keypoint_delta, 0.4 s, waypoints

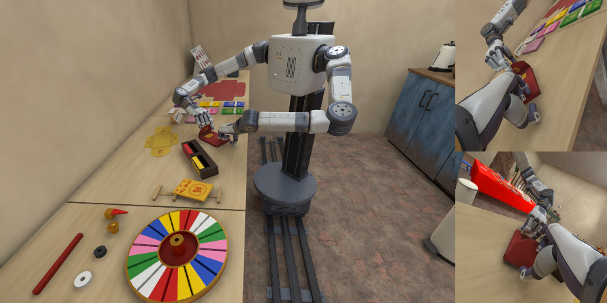R -119 479 966, 31 90 -29, 65 -43 -63, 46, tips 15 6 122, 15 89 124, 6 43 74, -10 40 66, -21 39 60. L -18 519 893, -18 97 18, 68 26 -69, 11, tips 17 -28 106, 17 -66 107, 6 -43 74, -10 -40 66, -22 -39 60. Base. Camera 525, -2 54 84, 100 4 0

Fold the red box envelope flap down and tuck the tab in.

R512476488446500551443543554t500508502i500490499m500500499r500500498l500500499 L500506500505502495498500501t500500500i499499502m500500500r500500499l500500500 B500500500
